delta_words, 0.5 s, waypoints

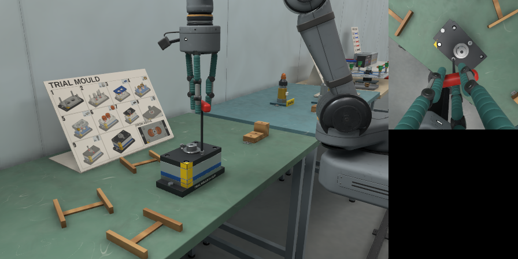R 14 187 808, 0 100 0, -74 0 67, 29. Base. Camera 411, 0 30 95, 100 1 0

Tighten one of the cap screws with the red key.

R right 1 away 4 tipaway 1 cw 60 close 9 B500500500
